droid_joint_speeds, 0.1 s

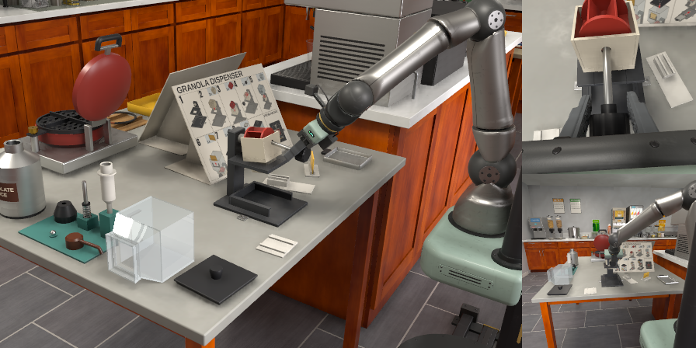R joints -6 10 45 117 -60 43 -90, 458 296 180, 66 1 -76, 1 -100 0, 44. Torso joints 375. Base. Camera -172 1480 709, 48 -78 -41, -84 -54 4

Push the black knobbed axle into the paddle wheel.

[0.02, 0.11, -0.04, -0.12, -0.03, 0.01, -0.08, 0.70, 0.000, 0.000, 0.000, 0.00]
